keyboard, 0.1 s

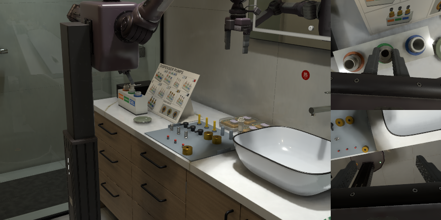R 283 247 1658, 0 100 0, 44 0 -90, 110. L -202 570 2456, 42 91 8, 18 0 -98, 23. Base. Camera 746, 0 29 96, 100 0 0

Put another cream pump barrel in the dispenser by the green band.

L> f8 x5
